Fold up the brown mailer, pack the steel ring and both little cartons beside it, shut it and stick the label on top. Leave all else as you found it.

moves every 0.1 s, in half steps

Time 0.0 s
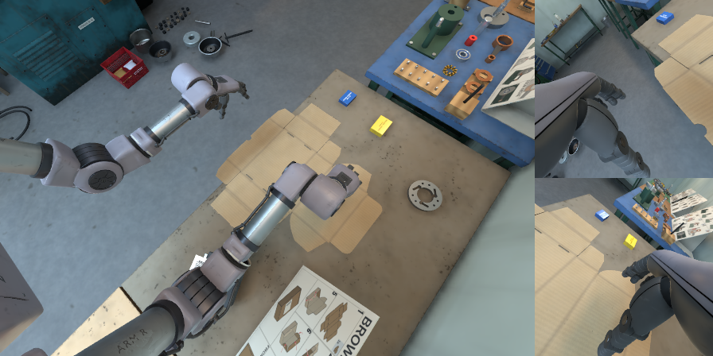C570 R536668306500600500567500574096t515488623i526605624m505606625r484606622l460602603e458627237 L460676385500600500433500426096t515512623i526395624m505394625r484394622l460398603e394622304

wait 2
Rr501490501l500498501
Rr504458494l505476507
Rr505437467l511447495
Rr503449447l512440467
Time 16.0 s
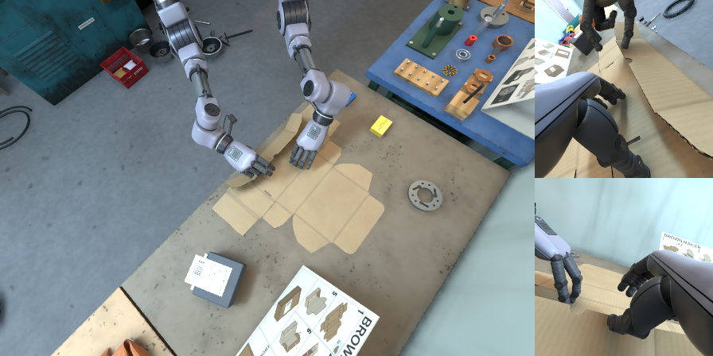C570 R489683329561578487553447433039t517521624i523575625m505575626r489540567l473538560e424642427 L521696350499600497561503579096t515513622i526395624m505392625r484394622l460398603e512643445

R500520502
Rt486495500 Lt496491502
Rt486495500 Lt496492502m500505503
Rt485495500 Lt496493501
Lt495495501
Rt485495499 Lm500505503
Lt495494501
R498522502494498499500t485495498 Lm500505502
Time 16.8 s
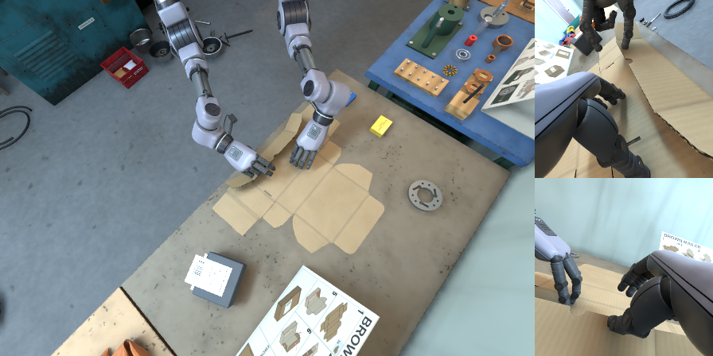C570 R489683329561578487553447433040t516520625i523575625m505575626r489540567l473538560e425642427 L521696350499600496561504579096t515513622i526395624m505393625r484394622l460398603e512643445

Rt485495499 Lm500505502
Rt485495499
R498522502496500501500
Lm500506503
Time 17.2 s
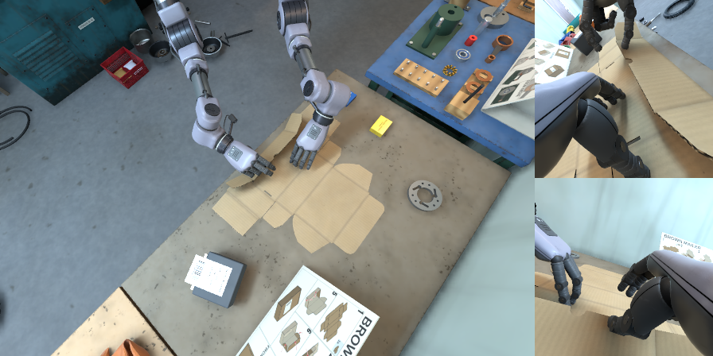C570 R489683329562578487553447433040t516520624i523575625m505575626r489540567l473538560e425642427 L521696350499600496561503579096t515513622i526395624m505392625r484394622l460398603e512643445

Rt485494499
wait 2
Lm500507502
hold
Lt496494501
hold
Lm500508503
R494520503
R487506510498496498500
R478490515502492498500
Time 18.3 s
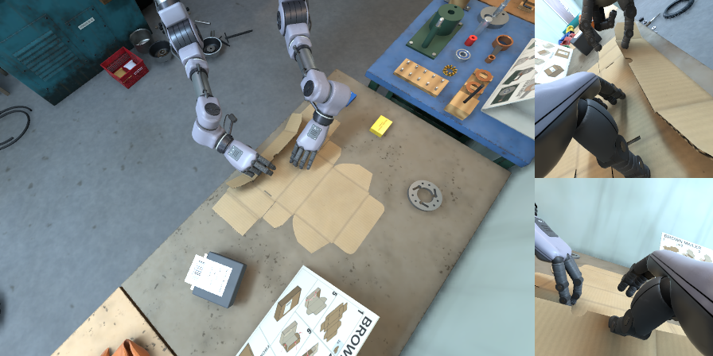C570 R489683330562578487553447434039t512521624i523575625m505575626r489540567l473538560e424643427 L521696350499600497561503579096t515513622i526395624m505392625r484394622l460398603e512643445

R469482522504488497500t489492500 Lm500509503
R466480531505486495500t495496500 Lm500509503
R460490536507484495500t499500500
R460498536509486495500t502502500 Lm500509503
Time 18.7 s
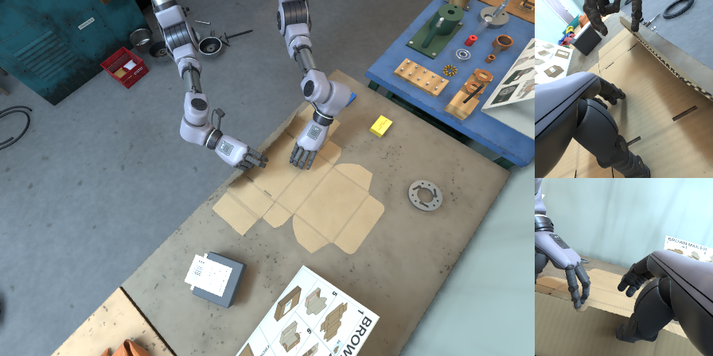C570 R482679335564576497558448437046t501514624i523575625m505575626r489540567l473538560e419646429 L521696350499600497561503579096t515513622i526395624m505393625r484394622l460398603e512643445

R460506536510486497500t505503501
R462512533510486497500t511504501 Lm500509503
R475510522t511504501
R489506510502496500500t508503500
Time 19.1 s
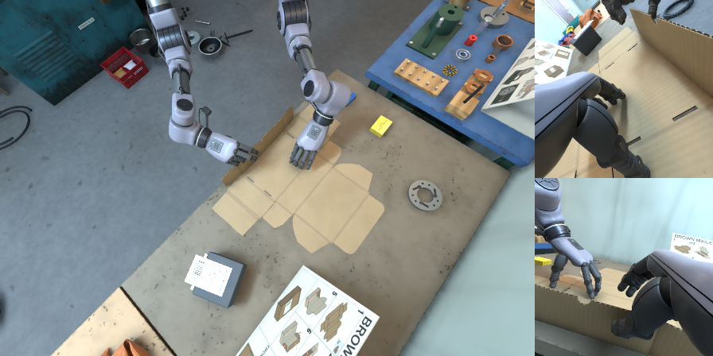C570 R475680341566575506562451439042t511517625i523575625m505575626r489540567l473538560e412648431 L521696350499600496561503579096t515513622i526395624m505393625r484394622l460398603e512643445

Rt504502500
L498536514m500510503
hold
hold
R497504504
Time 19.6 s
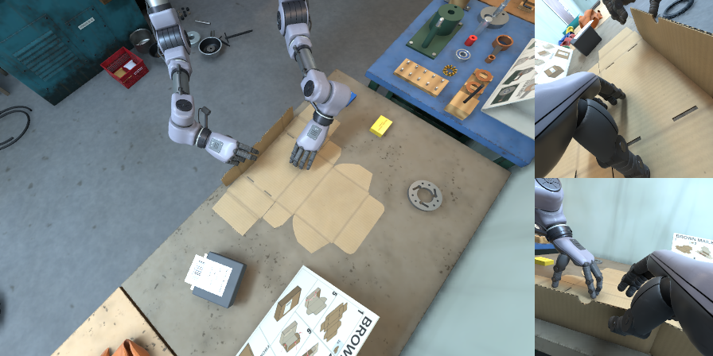C570 R475680342566575507562451439040t515519625i523575625m505575626r489540567l473538560e412648430 L521696350499600496561503579096t515513622i526395624m505393625r484394622l460398603e512643445

R497506506
hold
R497502504
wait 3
Lm500510503
hold
Lt497495501
Lm500511503
hold
hold
